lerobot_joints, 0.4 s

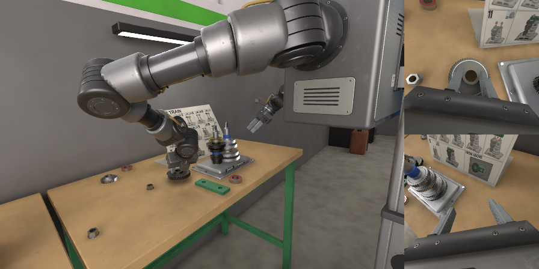R joints 91 54 -118 109 -18 -6 -96, 570 -225 132, 42 57 -71, 80 -59 0, 76. L joints 76 49 -120 115 -8 -51 -72, 550 257 44, 69 -15 -71, -22 -98 0, 37. Torso joints 785. Base. Camera -150 630 358, 79 -57 -22, -60 -80 -6
{"right_j1.pos": 91.3, "right_j2.pos": 53.7, "right_j3.pos": -118.5, "right_j4.pos": 109.0, "right_j5.pos": -18.3, "right_j6.pos": -5.6, "right_j7.pos": -96.0, "right_grip.pos": 69, "left_j1.pos": 76.2, "left_j2.pos": 49.2, "left_j3.pos": -119.7, "left_j4.pos": 115.4, "left_j5.pos": -8.4, "left_j6.pos": -50.8, "left_j7.pos": -72.4, "left_grip.pos": 34, "t1.pos": 785.1, "forward.pos": 0.0, "left.pos": 0.0, "turn_left.pos": 0.0}

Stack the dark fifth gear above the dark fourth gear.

{"right_j1.pos": 91.4, "right_j2.pos": 53.8, "right_j3.pos": -118.4, "right_j4.pos": 109.2, "right_j5.pos": -18.5, "right_j6.pos": -5.5, "right_j7.pos": -95.9, "right_grip.pos": 69, "left_j1.pos": 92.6, "left_j2.pos": 48.6, "left_j3.pos": -117.1, "left_j4.pos": 126.2, "left_j5.pos": -36.9, "left_j6.pos": -50.1, "left_j7.pos": -45.7, "left_grip.pos": 0, "t1.pos": 783.5, "forward.pos": 0.1, "left.pos": 0.1, "turn_left.pos": 0.0}
